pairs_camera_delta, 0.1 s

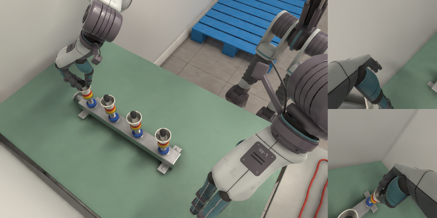R -273 -90 793, 1 55 83, -100 -5 5, 8, tips 14 41 153, 34 67 154, 8 72 155. L 119 151 464, 2 55 83, 77 -54 35, 119, tips 21 13 152, 30 -130 154, 6 -130 154. Base. Camera 794, -2 -55 -83

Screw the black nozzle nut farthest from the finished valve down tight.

R: position x=-1 y=-2 z=+1 rotation rx=+0.1 ry=+0.2 rz=+0.0 grip=-1 thumb thumb_x=+1 thumb_y=+0 thumb_z=+0 index index_x=+0 index_y=+0 index_z=-1 middle middle_x=+0 middle_y=+0 middle_z=+0 | L: position x=+0 y=-1 z=+0 | base forward=+0 left=+0 turn_left=+0.0
